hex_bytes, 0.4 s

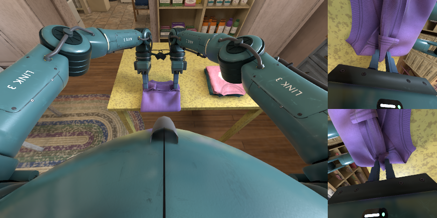R 58 438 440, 0 92 -38, 2 38 92, 16. L -88 438 439, 0 93 -38, -3 -38 -93, 18. Base. Head 0 56. Camera 1280, 0 83 56, 100 0 0

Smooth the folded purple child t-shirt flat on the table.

8048427D269E80C7FBA0A7F57B17DA9547F17FEA3C800800800800800
